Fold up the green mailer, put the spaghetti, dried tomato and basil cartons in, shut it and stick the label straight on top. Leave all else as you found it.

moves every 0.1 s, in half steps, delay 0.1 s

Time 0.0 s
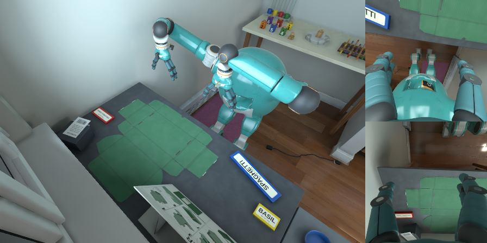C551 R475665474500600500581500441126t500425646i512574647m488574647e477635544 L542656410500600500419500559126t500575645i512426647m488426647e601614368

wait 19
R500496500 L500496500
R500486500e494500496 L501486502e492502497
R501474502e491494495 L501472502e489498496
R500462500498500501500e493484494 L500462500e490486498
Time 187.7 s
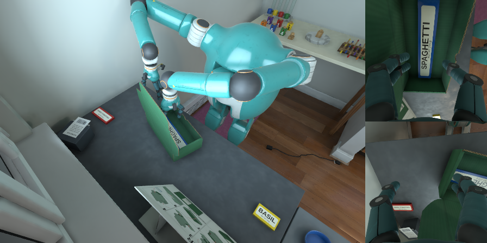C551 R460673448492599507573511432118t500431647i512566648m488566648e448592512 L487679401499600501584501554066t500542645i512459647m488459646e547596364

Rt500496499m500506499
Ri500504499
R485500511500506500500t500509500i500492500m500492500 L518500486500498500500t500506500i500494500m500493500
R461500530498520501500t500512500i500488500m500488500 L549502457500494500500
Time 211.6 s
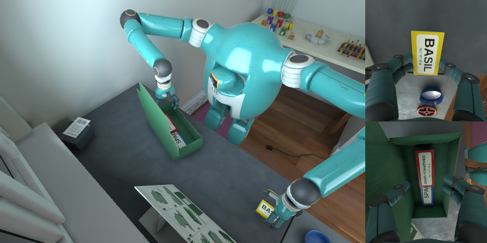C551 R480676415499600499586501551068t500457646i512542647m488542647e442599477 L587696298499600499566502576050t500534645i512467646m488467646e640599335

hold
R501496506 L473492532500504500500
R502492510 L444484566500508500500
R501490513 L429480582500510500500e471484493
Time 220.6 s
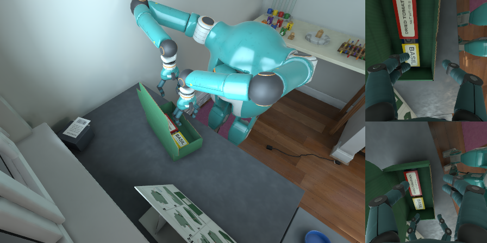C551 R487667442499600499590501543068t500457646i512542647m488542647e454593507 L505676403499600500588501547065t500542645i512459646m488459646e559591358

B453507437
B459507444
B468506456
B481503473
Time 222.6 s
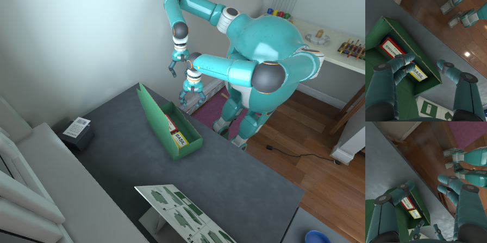C551 R496664470500600497597501526044t500469646i512530647m488530647e487594544 L511669416496600501598504480042t500530646i512471647m488471646e565592367

R446482458497490499500t500503500i500498500m500498500 L476466408497570503500t500494499i500504499m500504499e537502464
R446484458497492497500t500509498i500493499m500493499 L479468409499570503500t500488497i500510498m500509498e534506468
R446484458497492497500t500498501i500500501m500500501 L480468415499570503500t500498500i500502500m500502500e530508474
R446482458497492499500 L479468419498570505500t500504501m500499501e526506480
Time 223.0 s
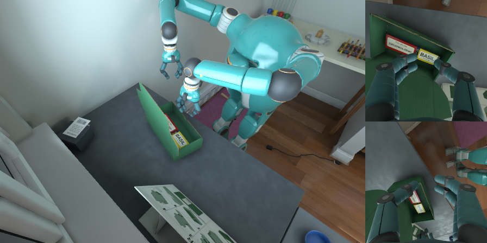C551 R485660461502600495595499532031t500476644i512525646m488525646e485595537 L506662396493600502575507435029t500522644i512476646m488476646e573592359

R449484459497492499500 L481472423498570505500e519508483
R449486459497492499500t500498501 L481474423498570505500e513510485
R446484458497492499500 L484474429497572503500e508510492
R446480458497492499500 L483472433497572503500e504504498
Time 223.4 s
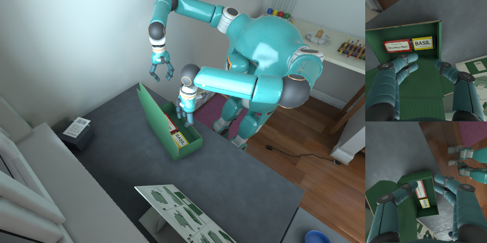C551 R474657452505600494593498538033t500474645i512524647m488524646e483596529 L502655379491599505533508406033t500526645i512476646m488476646e578594355

R449484459497492499500 L484478439498570505500
R449488459497492499500 L486484443500570504500
R446484458497492499500 L485482446498570505500
R446482458497492499500e504498439 L485486452497570503500
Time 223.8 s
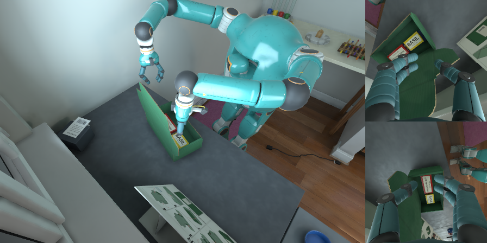C551 R462653443507599492590497544034t500474646i512524647m488524647e482597518 L499650365491599509482507402033t500526645i512475646m488476646e578596354

R451484463498492501500 L486492458497570503500
R453484464498492501500 L485492465498570505500
R457486467497494499500 L485494472498570505500
R462490469497496499500 L488498477497566503500e473502523
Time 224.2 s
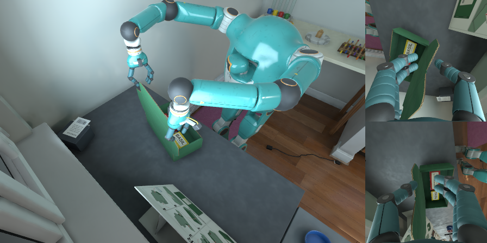C551 R451650435508599491587497549034t500474646i512524647m488524647e483597504 L496648356493599511436504424033t500526645i512475646m488476646e573599357

R477494482 L492500486499542503500e483498516
R491496495499498503500
L501502502500502500500
L501500502
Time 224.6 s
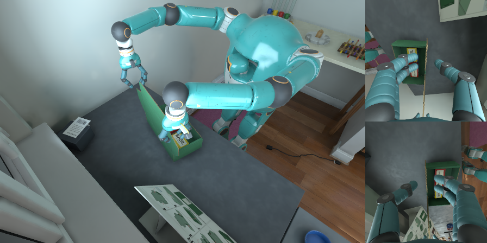C551 R446648431509599490586497551034t500474646i512524647m488524647e485598496 L494647353495599512415502447033t500526645i512475646m488476646e569599360

R500502500t500504500i500496500m500496500 L500502500t500496500i500504500m500504500
R501514497t500505500i500495500m500495500 L500514500t500495500m500505500
R503528497t500505500i500495500m500495500 L499528503i500504500
R505534496t500505500i500495500m500495500 L497534503t500495500i500504500m500505500
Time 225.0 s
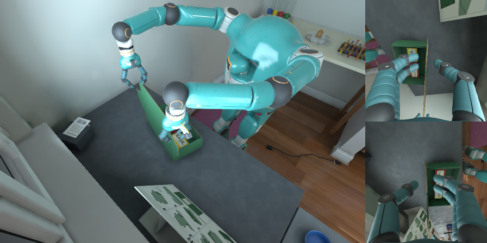C551 R446649431508599490586498551029t500476646i512522647m488522647e485599496 L494648353495599512415502447028t500523645i512478646m488478647e570600360

R503534497t500505500i500495500m500495500 L498534505t500495500i500504500m500505500
R504532498t500505500i500495500m500495500 L498534505i500504500m500505500
R503532497t500505500i500495500m500495500 L499532503t500495500i500504500m500505500
R502520499t500505500i500495500m500495500 L499520503t500496500i500504500m500505500
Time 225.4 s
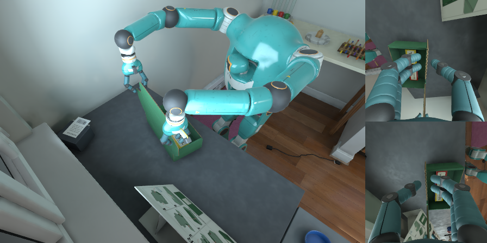C551 R447656430508599490586498551017t500482646i512516647m488516647e484602497 L494656354495599512415502447017t500518645i512482646m488484647e570603359

R502508499t500505500i500495500m500495500 Lt500496500i500504500m500505500
R500502500t500505500i500495500m500495500 Lt500495500i500504500m500505500
Rt500505500i500495500m500495500 Li500504500m500505500
Rt500505500i500495500m500495500 Lt500495500i500504500m500505500
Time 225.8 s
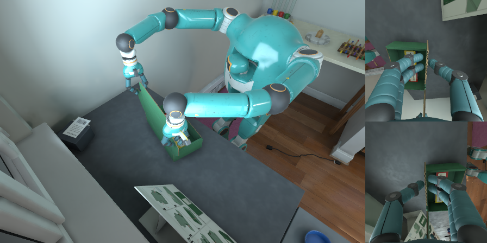C551 R447659430508599490586498551006t500488646i512511647m488511647e484604497 L493658354495599512415502447008t500513645i512487646m488489647e570605359

R500500500502502499500t500505500i500495500m500495500 L500500500500498500500t500495500i500504500m500505500
R503498501502512499500t500503499i500498499m500498499 L503500503500484500500t500500501i500504500m500501500
R508500503500524500500t500507496i500494497m500494497 L509500505500470500500t500501500i500505500
R511500504500532500500t500512493i500491495m500491495e495488522 L510500507499464498500i500505500
